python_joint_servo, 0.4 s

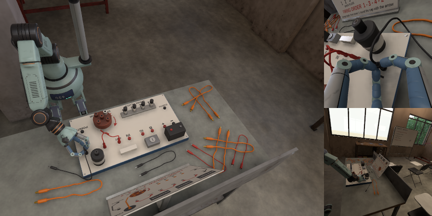R joints 8 23 105 92 40 25, 607 69 57, 60 54 -59, -6 -71 -71, 8, tips 0 -11 131, 16 3 133, -8 0 128. Torso joints 128. Base. Camera 1153 115 1047, -52 32 -79, 40 91 10
arm.servo_j([0.141, 0.393, 1.830, 1.598, 0.690, 0.439])
arm.gripper.move(0.008)
arm.move_thumb(0.000, -0.011, 0.131)
arm.move_index(0.016, 0.003, 0.133)
arm.move_middle(-0.008, 0.000, 0.128)
torso.move(0.128)
base.move(0.000, 0.000, 0.000)

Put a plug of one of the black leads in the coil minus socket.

arm.servo_j([0.141, 0.398, 1.827, 1.596, 0.691, 0.443])
arm.gripper.move(0.000)
arm.move_thumb(0.000, -0.007, 0.128)
arm.move_index(0.005, 0.000, 0.126)
arm.move_middle(-0.003, 0.001, 0.126)
